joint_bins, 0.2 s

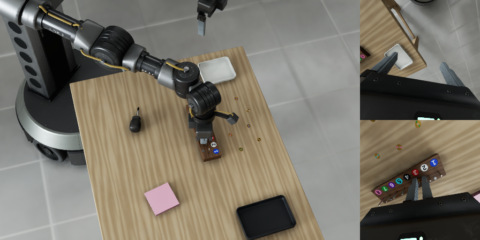R joints 76 -4 -2 17 29 -91 126, 757 -247 33, 5 0 -100, 49 -87 2, 11. L joints 110 6 -106 71 -83 23 154, 594 93 140, 0 0 -100, 0 100 0, 110. Torso joints 646. Camera 1103 -1022 1524, -25 45 -85, 87 49 1

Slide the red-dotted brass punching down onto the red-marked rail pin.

128 128 128 128 128 128 128 21 128 128 128 128 128 128 128 255 128
